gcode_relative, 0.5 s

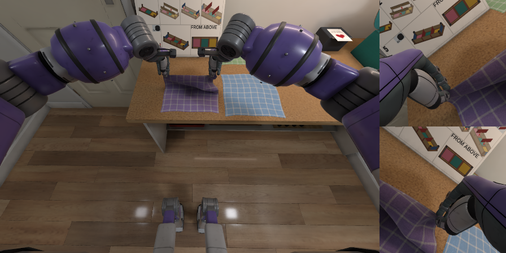R 611 -94 80, 1 0 -100, 100 2 1, 0, tips 16 43 122, 21 56 124, 4 56 125, -13 53 122. L 621 103 72, 1 0 -100, -100 8 -1, 0, tips 16 -41 122, 22 -54 125, 4 -55 124, -12 -51 122. Base. Head 0 62. Camera 170 0 444, 47 0 -88, 0 -100 0

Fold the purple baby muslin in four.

T1 G91 G1 X47.1 Y-1.5 Z-29.5 A0.0 B0.0 C0.2 S0.0
T2 G91 G1 X35.8 Y2.1 Z-27.4 A0.0 B0.0 C0.3 S0.0
